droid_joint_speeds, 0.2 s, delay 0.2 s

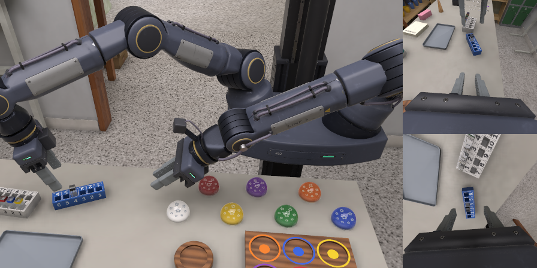R joints 40 45 -17 41 3 94 15, 418 -616 94, -11 23 -97, -91 -41 0, 65. L joints -32 73 33 72 -32 18 -22, 401 -382 83, 5 -77 -64, -100 -6 0, 25. Torso joints 466. Camera 958 -229 647, -79 -8 -61, -9 100 0

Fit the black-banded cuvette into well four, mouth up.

[-0.02, -0.07, 0.00, 0.01, -0.01, 0.05, 0.01, 0.41, 0.00, 0.00, 0.00, 0.00, 0.00, 0.00, 0.00, 0.78, 0.000]
